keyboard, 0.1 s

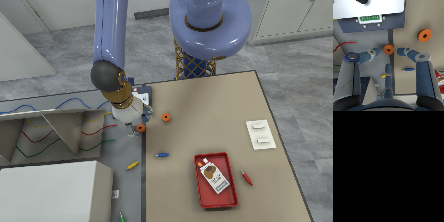R -166 562 274, 0 100 1, 85 0 -52, 45, tips 0 -31 146, 27 15 147, -26 15 146. Base. Camera 620, -10 87 49, 99 12 0

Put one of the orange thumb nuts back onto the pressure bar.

> f1
